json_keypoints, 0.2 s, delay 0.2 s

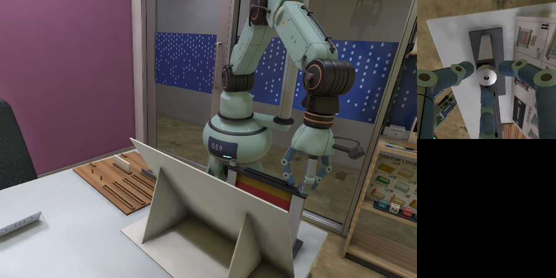R 416 400 200, 0 0 -100, 72 -69 0, 37, tips 0 -26 147, 23 12 146, -23 14 147. Base. Camera 994 461 491, -82 -47 -34, -52 85 7
{"arm": {"points": [415.9, 400.5, 320.0, 395.8, 419.7, 199.9, 436.6, 380.4, 200.1], "thumb": [0.0, -26.1, 146.7], "index": [23.2, 12.4, 146.4], "middle": [-22.5, 14.1, 146.9]}, "base": [0.0, 0.0, 0.000]}

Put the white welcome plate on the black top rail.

{"arm": {"points": [416.6, 394.0, 355.9, 397.5, 411.8, 235.9, 435.6, 375.4, 235.9], "thumb": [0.0, -23.1, 145.8], "index": [20.2, 11.0, 145.5], "middle": [-19.7, 11.6, 145.3]}}
